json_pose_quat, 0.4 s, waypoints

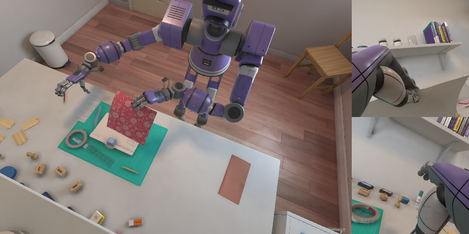R 479 -607 135, 69 9 -72, 72 -20 67, 96, tips 15 -36 106, 21 129 107, 4 130 108, -12 131 104. L 463 -249 241, 53 -71 -47, -55 14 -82, 0, tips 15 -38 125, 21 -49 125, 4 -48 126, -13 -47 122. Camera 837 41 944, -47 -11 -88, -33 94 7
{"right": {"position": [0.479, -0.607, 0.135], "rotation": [0.204, 0.706, 0.600, 0.315], "gripper": 0.096, "thumb": [0.015, -0.036, 0.106], "index": [0.021, 0.129, 0.107], "middle": [0.004, 0.130, 0.108], "ring": [-0.012, 0.131, 0.104]}, "left": {"position": [0.463, -0.249, 0.241], "rotation": [0.069, -0.413, 0.751, -0.511], "gripper": 0.000, "thumb": [0.015, -0.038, 0.125], "index": [0.021, -0.049, 0.125], "middle": [0.004, -0.048, 0.126], "ring": [-0.013, -0.047, 0.122]}}

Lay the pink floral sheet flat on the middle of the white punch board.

{"right": {"thumb": [0.015, -0.037, 0.106]}, "left": {"position": [0.463, -0.318, 0.216], "rotation": [0.092, -0.443, 0.733, -0.508], "thumb": [0.016, -0.053, 0.120], "index": [0.020, -0.041, 0.123], "middle": [0.004, -0.044, 0.124], "ring": [-0.013, -0.048, 0.122]}}
